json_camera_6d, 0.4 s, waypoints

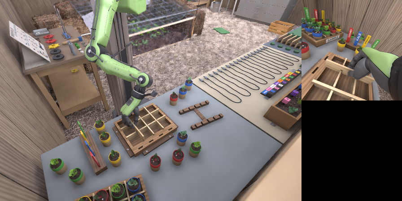R -85 117 746, 12 85 51, -84 36 -40, 1, tips 15 38 124, 24 54 126, 6 55 126, -10 43 56. Base. Camera 1485, -2 -72 -69
{"arm": {"position": [-0.085, 0.117, 0.746], "rotation": [0.520, 0.384, -0.763, -0.845, 0.360, -0.395], "gripper": 0.001, "thumb": [0.015, 0.038, 0.124], "index": [0.024, 0.054, 0.126], "middle": [0.006, 0.055, 0.126], "ring": [-0.010, 0.043, 0.056]}, "base": [0.000, 0.000, 0.000]}

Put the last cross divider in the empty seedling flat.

{"arm": {"position": [-0.088, 0.120, 0.747], "rotation": [0.519, 0.388, -0.762, -0.846, 0.361, -0.392], "gripper": 0.000, "thumb": [0.017, 0.051, 0.120], "index": [0.022, 0.046, 0.123], "middle": [0.006, 0.049, 0.122], "ring": [-0.010, 0.043, 0.056]}, "base": [0.000, 0.000, 0.000]}
